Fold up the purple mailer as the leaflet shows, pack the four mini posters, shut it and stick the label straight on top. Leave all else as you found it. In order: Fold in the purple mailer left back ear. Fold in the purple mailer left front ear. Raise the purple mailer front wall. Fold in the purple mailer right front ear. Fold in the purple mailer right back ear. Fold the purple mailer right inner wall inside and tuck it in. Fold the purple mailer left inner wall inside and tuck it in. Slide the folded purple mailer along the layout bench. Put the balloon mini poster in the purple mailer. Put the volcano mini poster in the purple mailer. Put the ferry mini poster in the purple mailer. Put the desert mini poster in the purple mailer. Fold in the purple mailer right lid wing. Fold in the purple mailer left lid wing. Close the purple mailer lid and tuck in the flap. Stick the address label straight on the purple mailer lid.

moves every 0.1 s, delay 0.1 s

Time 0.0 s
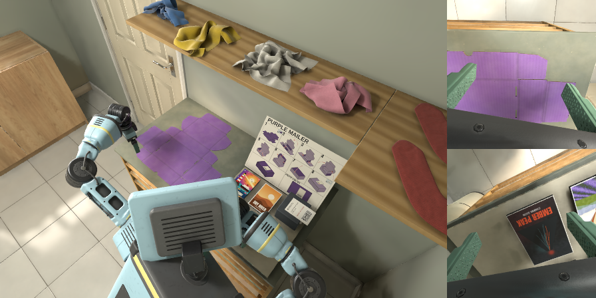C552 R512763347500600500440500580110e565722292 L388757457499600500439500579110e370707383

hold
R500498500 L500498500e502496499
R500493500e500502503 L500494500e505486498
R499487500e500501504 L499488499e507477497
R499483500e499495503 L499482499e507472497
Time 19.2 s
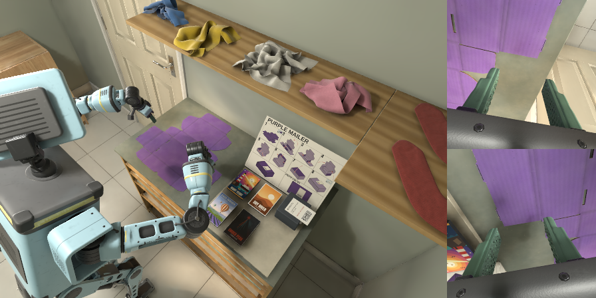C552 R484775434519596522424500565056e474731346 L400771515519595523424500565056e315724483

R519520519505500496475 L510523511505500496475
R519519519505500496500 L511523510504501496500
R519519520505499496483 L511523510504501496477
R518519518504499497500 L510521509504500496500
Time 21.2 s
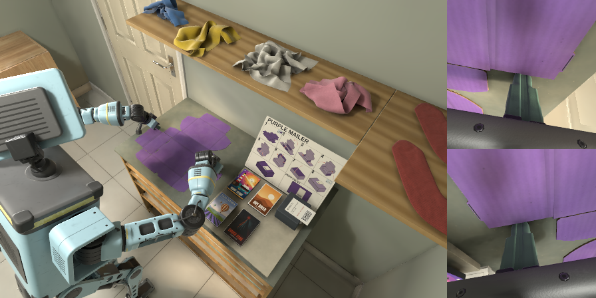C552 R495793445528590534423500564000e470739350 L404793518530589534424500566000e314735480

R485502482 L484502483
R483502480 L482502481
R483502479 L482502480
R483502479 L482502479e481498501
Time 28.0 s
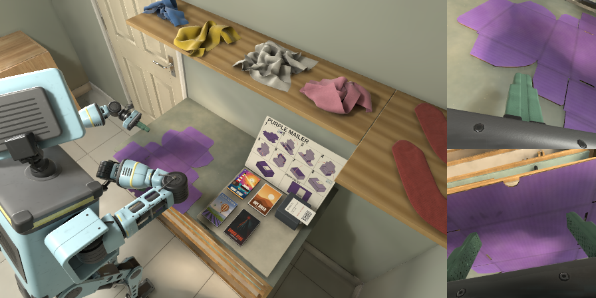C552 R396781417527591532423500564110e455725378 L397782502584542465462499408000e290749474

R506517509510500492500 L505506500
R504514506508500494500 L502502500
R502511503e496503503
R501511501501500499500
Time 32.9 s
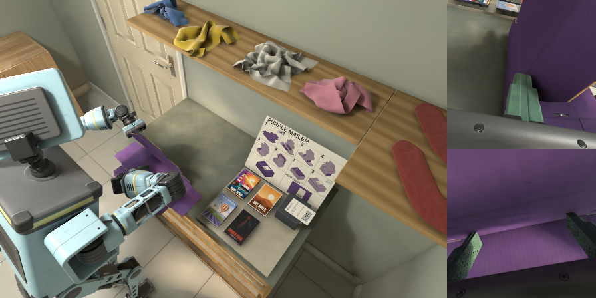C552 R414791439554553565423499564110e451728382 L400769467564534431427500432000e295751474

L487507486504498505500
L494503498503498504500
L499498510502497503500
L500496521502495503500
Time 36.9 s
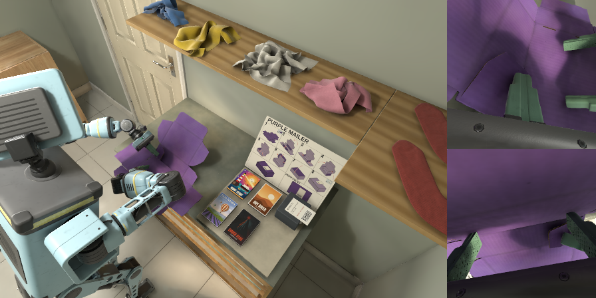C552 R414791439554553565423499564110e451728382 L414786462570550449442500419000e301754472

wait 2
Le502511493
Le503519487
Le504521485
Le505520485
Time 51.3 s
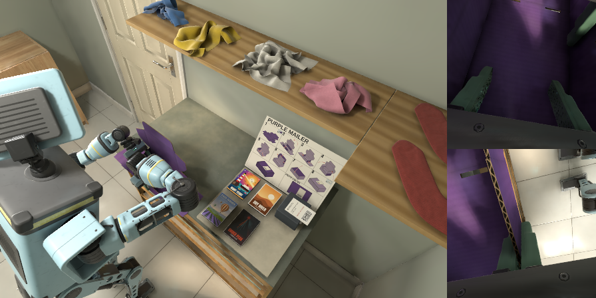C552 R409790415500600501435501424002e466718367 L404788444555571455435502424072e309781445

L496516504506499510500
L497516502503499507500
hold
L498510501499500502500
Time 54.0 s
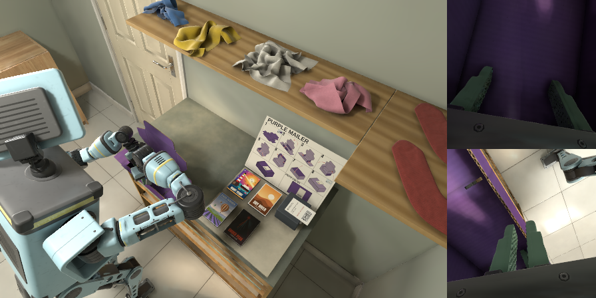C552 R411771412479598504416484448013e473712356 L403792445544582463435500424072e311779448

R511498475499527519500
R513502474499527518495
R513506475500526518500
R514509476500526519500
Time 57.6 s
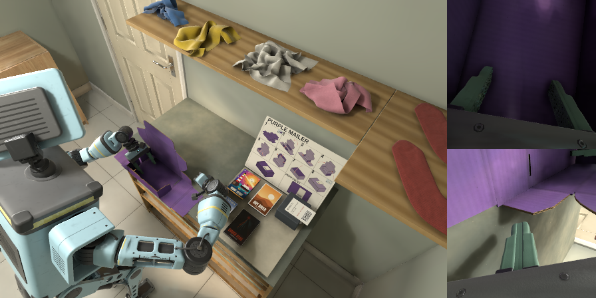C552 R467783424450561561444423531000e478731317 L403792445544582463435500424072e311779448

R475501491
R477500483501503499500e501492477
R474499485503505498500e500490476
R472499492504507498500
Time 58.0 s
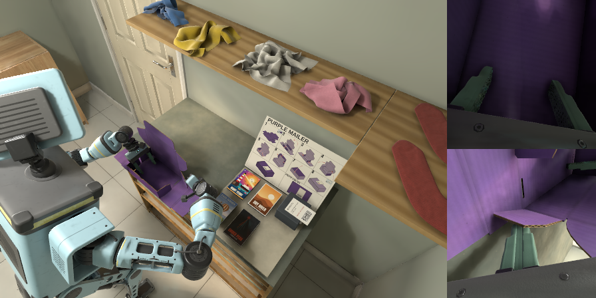C552 R457783420453561563444424532000e478730312 L403792445544582463435500424072e311779448

R471499501503508498500
R472500508503507498500
R476499514503505498500
R480500516503505498500e503495518
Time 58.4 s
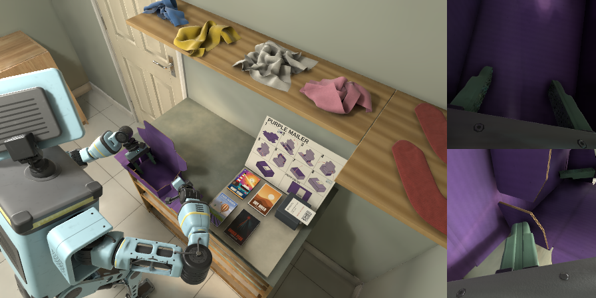C552 R444783421463559571444424534000e479727309 L403792445544582463435500424072e311779448

R485500522503504499500e502500522
R489501528502503499500e500508526
R495501528e499509525
R498502524
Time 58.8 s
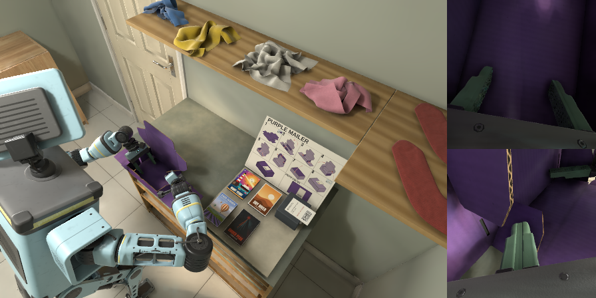C552 R438783431468557576444424534000e479728319 L403792445544582463435500424072e311779448

R500502510499501500500
R502500494
R503500478498502500500
R503501468497503500500
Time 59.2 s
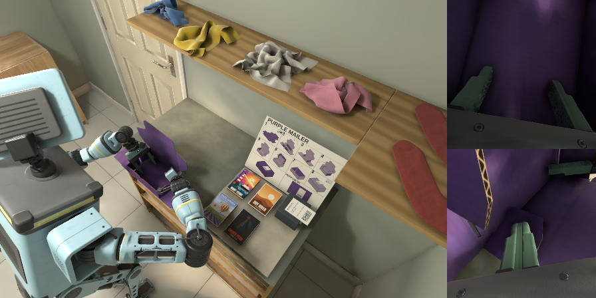C552 R438783432469558575445424535000e479729322 L403792445544582463435500424072e311779448

R508500462497503500500
R516498460496503500500
R520498463496503500500
R519498469497503500500
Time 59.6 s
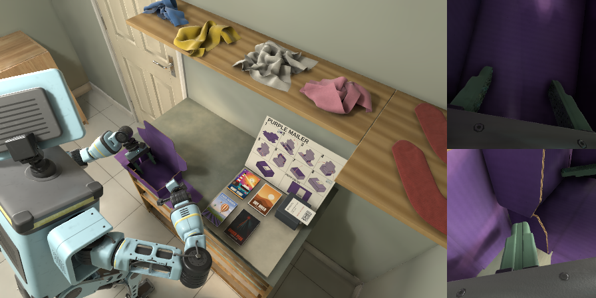C552 R443782415473562574447427542000e479726306 L403792445544582463435500424072e311779448

R514499478498502500500e496487477
R510499486498501500500
R506500493
hold
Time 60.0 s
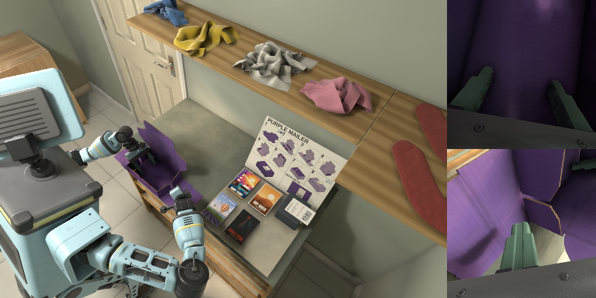C552 R449781406475564573448428546000e477721295 L403792445544582463435500424072e311779448

hold
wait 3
R501501501
hold
hold
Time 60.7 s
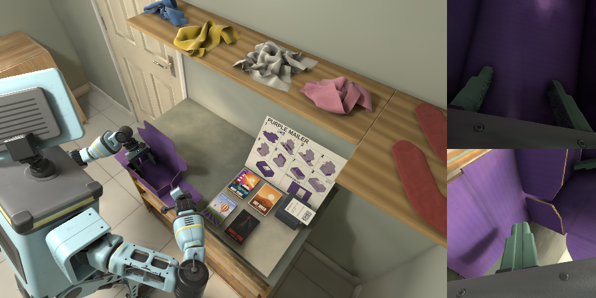C552 R449782406475564572448428546000e477721295 L403792445544582463435500424072e311779448

R499502495500502501500
R498503487500503501500
R497505476501504502500
R496507467501506503500
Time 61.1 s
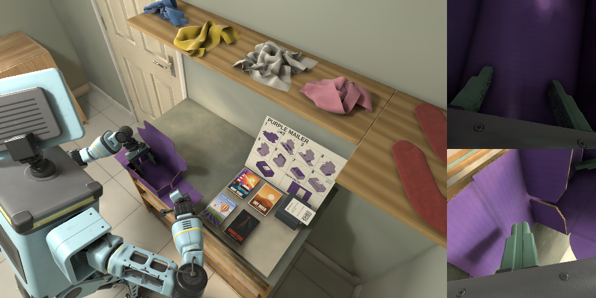C552 R449782401476564573450427547000e476721292 L403792445544582463435500424072e311779448

R495509459501507503500
R494510455501508503500
R494511453501508504500
R495511457501508504500
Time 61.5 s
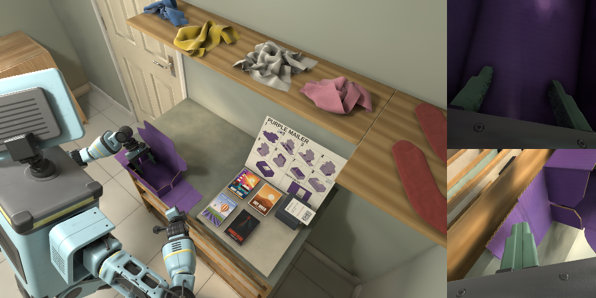C552 R446786382482561577459424551000e468718275 L403792445544582463435500424072e311779448

R498511475501506502500
R500511494500503501500
R502511502500502501500
R502511503500502501500
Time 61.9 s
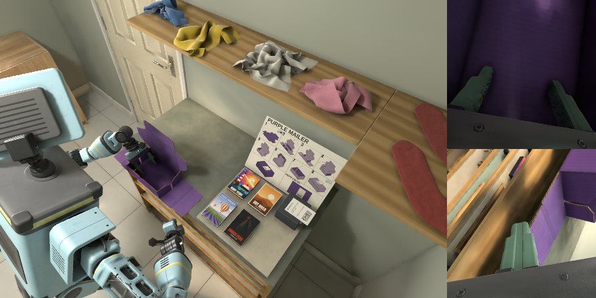C552 R446791373486560579466423553000e462714267 L403792445544582463435500424072e311779448

R502511503500502501500
R502511503500503501500
R502511502
R502510502501502500500
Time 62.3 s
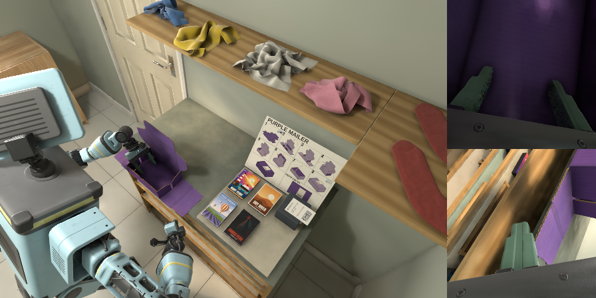C552 R446796374487560579468422554000e464716270 L403792445544582463435500424072e311779448

R502512504501503501500e508505510
R503515511500503501500e511509519
R506516520500502500500e513514523
R505512524499501499500e512513522
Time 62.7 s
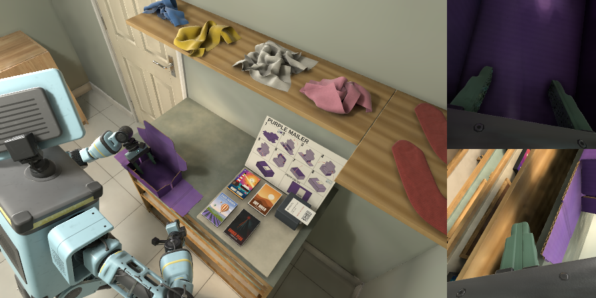C552 R448801377490559580471421554000e468719275 L403792445544582463435500424072e311779448

R505501524499500497500
R503487518499499496500
R500477511499498497500e502490502
R498471508499498497500e499489497
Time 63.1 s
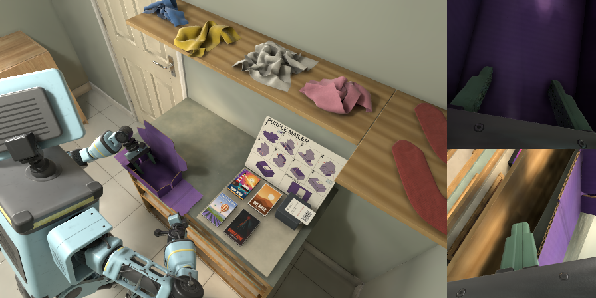C552 R449799386492560579467423555000e472721283 L403792445544582463435500424072e311779448

R495470507498499496500e499489496
R493471508498499496500e500491498
R491472509499498497500e500494500
R490473511499498497500e502496503
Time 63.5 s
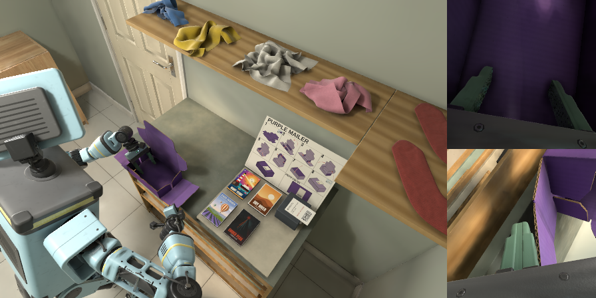C552 R447786389494562578462426556000e472717281 L403792445544582463435500424072e311779448

R490472513499498497500
R494471516499498497500
R498471518499498495500
R499473522498496492500
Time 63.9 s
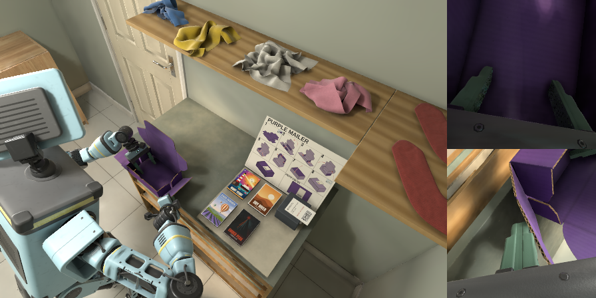C552 R443774394494564577457429556000e473714284 L403792445544582463435500424072e311779448

R500477526496495489500
R499481531495494486500
R497485532495493484500e512479551
R495488533495493484500e508479555
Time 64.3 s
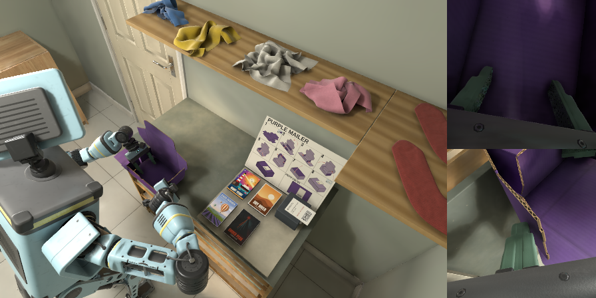C552 R442764406500569572440442555000e478708299 L403792445544582463435500424072e311779448

R494491531495494486500e503480553
R492496523492497487500
R493499515488500488510
R494501510487502489508
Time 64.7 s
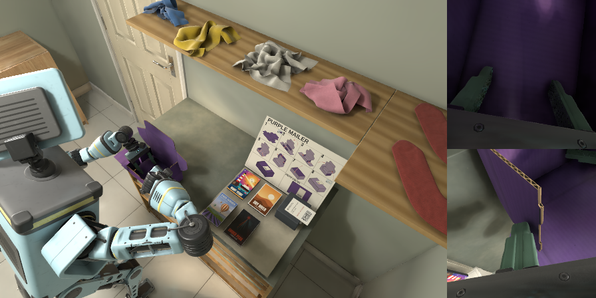C552 R439761417511576564426463556000e480699322 L403792445544582463435500424072e311779448

R495502507488502489521
R498504504489502489500e489483536
R499505502490502490533e488485532
R500505502490501491500
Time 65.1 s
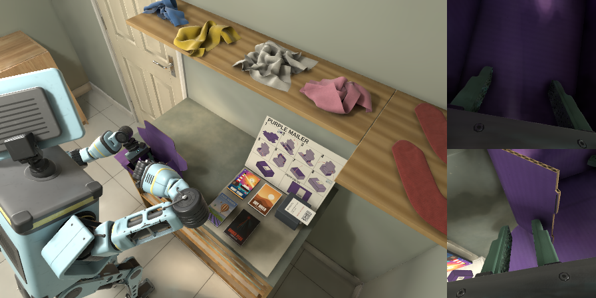C552 R438762419526583549423487563033e476691341 L403792445544582463435500424072e311779448

R500507501491501493527
R501510500495501496500
R501513500499500499519
R501515500
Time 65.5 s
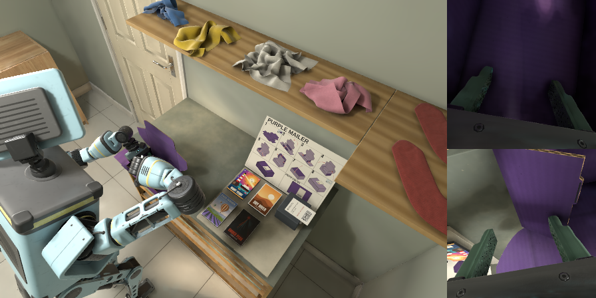C552 R438765419535585540424500565074e472688350 L403792445544582463435500424072e311779448

R499516502
R497522503
R495525504499500500496e497513514
R497526503e497514512
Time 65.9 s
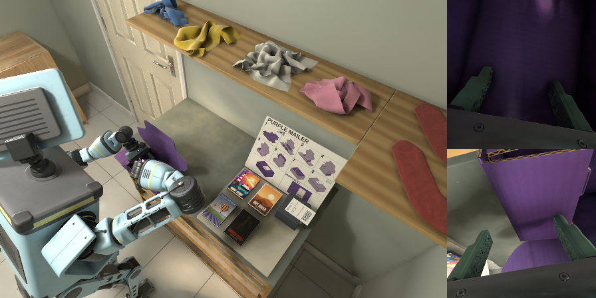C552 R437773420534585541424500565079e472693353 L403792445544582463435500424072e311779448

R499525501500500500485e500515507
R501522500e501514504
R502519498499500500481e501512502
R501513500e500508502
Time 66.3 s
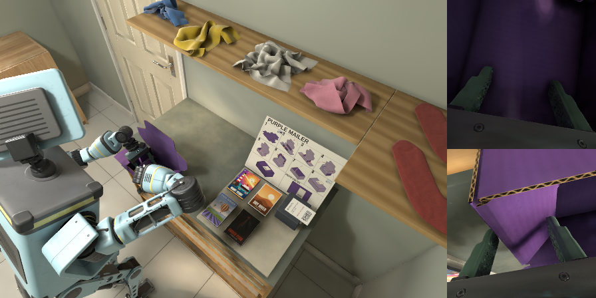C552 R436783420534585541424500565055e472700357 L403792445544582463435500424072e311779448

R501509501499500500481e500505502
R502507499e501502500
R504503497500500500486
R505500497
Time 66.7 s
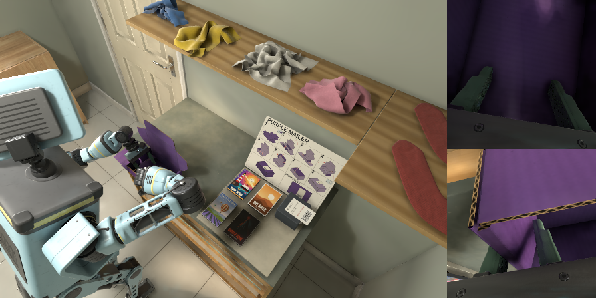C552 R437786420534585540424500565025e472702358 L403792445544582463435500424072e311779448

R506500496499500500490
R506499496499500499490
R505499497498500498491
R505498498498500498492
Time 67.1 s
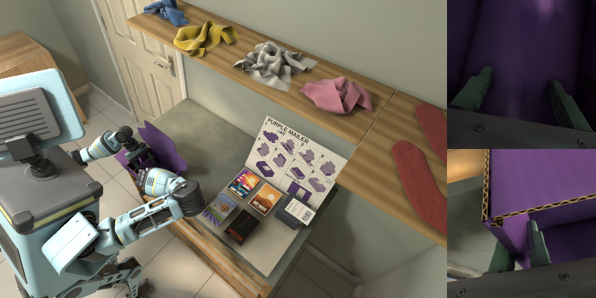C552 R437785419532585542423498564014e473702355 L403792445544582463435500424072e311779448

R504498499499500498494
R502498500499500498495
R502498500500500499495
hold
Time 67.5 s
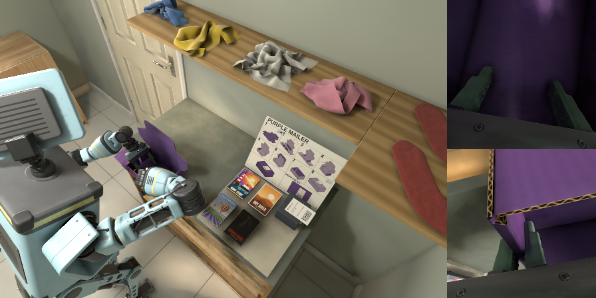C552 R438785419534585540424500565008e473702355 L403792445544582463435500424072e311779448

hold
R502498500500500499508
R502499500
R502503500
R502508500
R502513500500500500508
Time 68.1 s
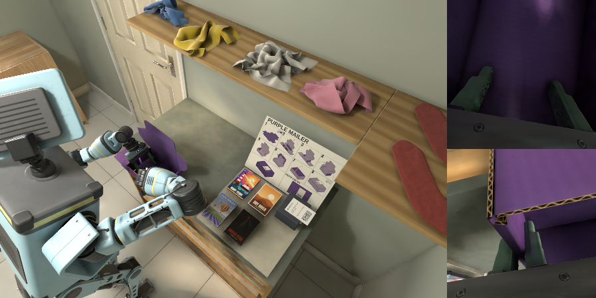C552 R438785419534585540424500565009e473702355 L403792445544582463435500424072e311779448

R502517500
R502515500500500500508
R502512500
R502511500
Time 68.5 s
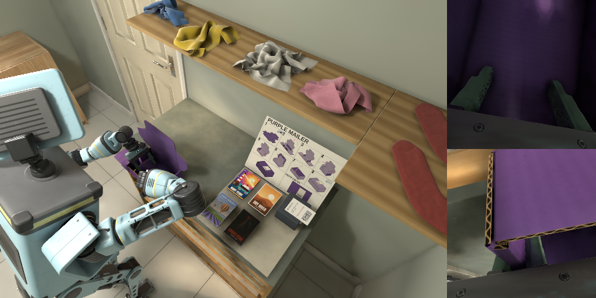C552 R438789419534585541424500565009e473705356 L403792445544582463435500424072e312779448

R502510500
R502511500
R502512500
R503512501
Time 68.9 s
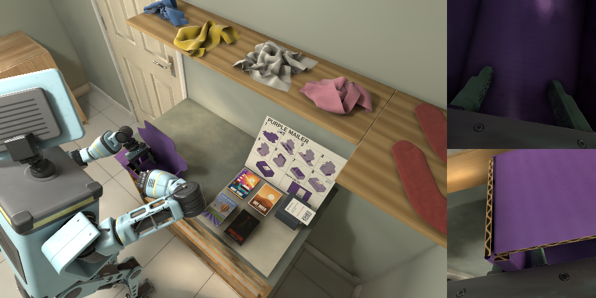C552 R438790419533585540424499565010e473706356 L403792445544582463435500424072e312779448

R503511501e499504503
R503506501
R503502501
R503501501
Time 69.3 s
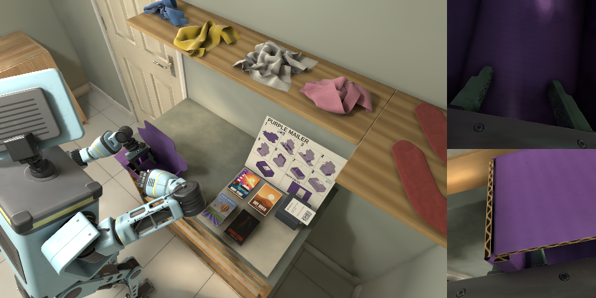C552 R438790419533586539424499565009e472705356 L403792445544582463435500424072e311779448

hold
hold
R503502501501499498490
L498508501
L497500502
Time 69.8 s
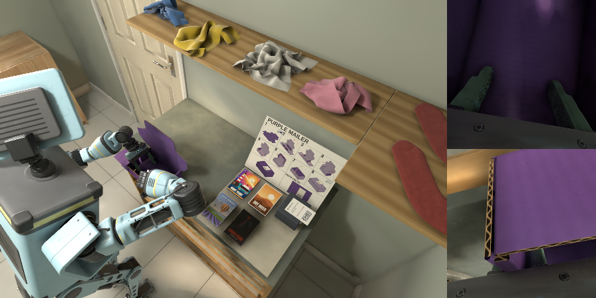C552 R438790419533586539424500565009e472705356 L403792445544582463435500424072e311779448

L496488503
L494470505
L491459508e502483522
L483463516e489477530
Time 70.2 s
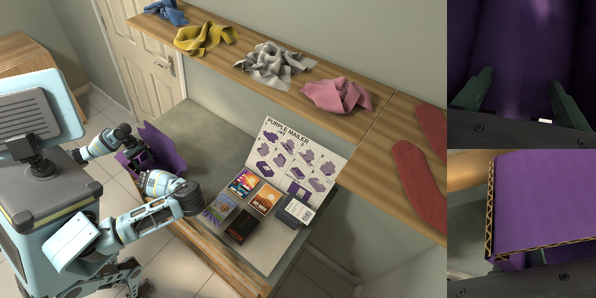C552 R438790419533585540423500564009e473705356 L401786446543582463435500424072e312778450

L474473523e475474531
L471488525e469482521
L475503521e473493507
L491514508
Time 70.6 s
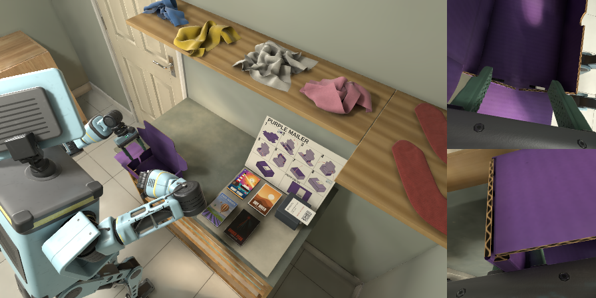C552 R438790419534585540423500564009e473705356 L391774455543583464435500424072e303768462

L506518495
L513515489
L512507490
L502498496
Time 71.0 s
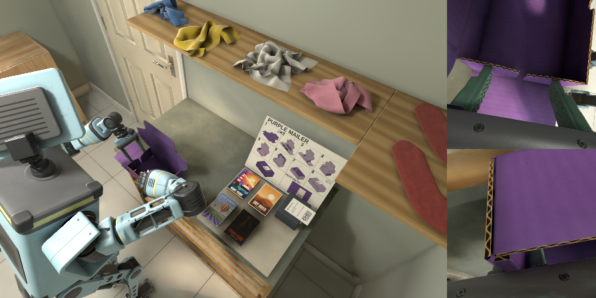C552 R438790419534585540423500564009e473705356 L391780455543582463435500424072e301770460

L490491503500500500489
L482485504
L480483500500500501471
L482482493
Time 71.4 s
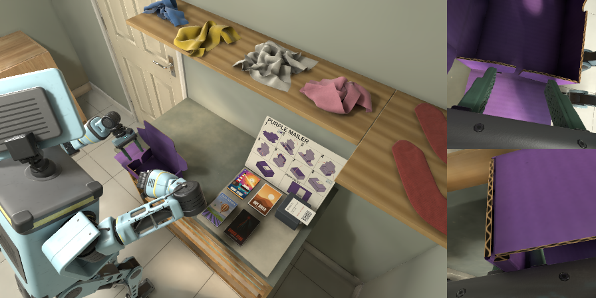C552 R438790419534585540423500564009e473705356 L388776455543582463435500424061e299769461

L486484488500500500478e489493506
L489486487e490493506
L491488489500500500493
L494492493
